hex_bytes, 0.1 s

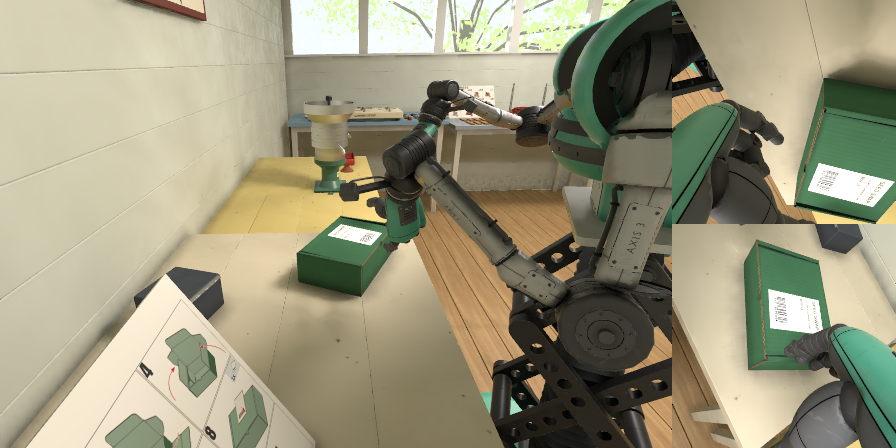R 212 280 943, 13 99 7, -83 15 -54, 96, tips 15 -13 123, 21 105 124, 4 106 125, -12 107 122, -28 102 104. L 83 303 695, -25 40 88, -36 -88 30, 53, tips 15 0 124, 15 -93 126, 6 -43 74, -10 -40 66, -21 -39 60. Base. Camera 470, -1 40 92, 100 1 0

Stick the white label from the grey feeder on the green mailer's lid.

8008008008008008000008008008008008008008008008008008008008008008007EF8047F7800800800744800800800800800800800800800800800800800800800800800800
